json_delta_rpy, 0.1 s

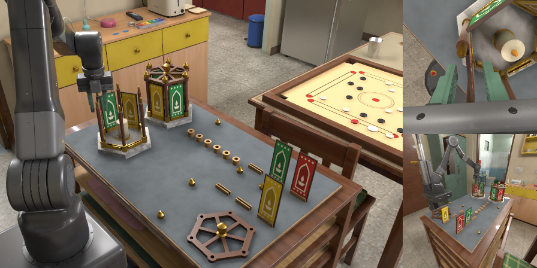R 402 373 164, -1 1 -100, 86 -51 -1, 32. Base. Camera -136 -717 830, 57 61 -55, 74 -68 0

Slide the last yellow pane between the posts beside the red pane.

{"arm": {"position": {"x": -0.1, "y": -0.1, "z": 3.5}}}
